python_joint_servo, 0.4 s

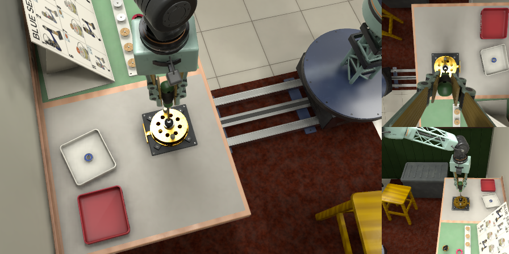R joints -17 53 67 0 60 116, 963 282 209, 0 1 -100, 99 -16 0, 29. Torso joints 154. Camera 1052 715 1050, -13 -37 -92, -96 27 3
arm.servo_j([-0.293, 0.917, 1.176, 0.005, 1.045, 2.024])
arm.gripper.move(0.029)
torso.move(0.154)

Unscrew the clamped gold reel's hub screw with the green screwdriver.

arm.servo_j([-0.295, 0.919, 1.180, -0.004, 1.035, 1.568])
arm.gripper.move(0.000)
